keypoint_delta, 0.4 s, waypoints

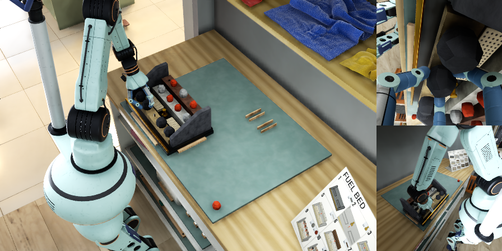R -242 1359 1444, 27 92 -28, 93 -18 32, 39, tips 0 -24 147, 24 14 146, -26 16 146. Base. Camera 1436, -3 72 69, 100 5 0

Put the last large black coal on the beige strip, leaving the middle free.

R499495502494501498506499502t500495500i504502500m496502500 B500500500
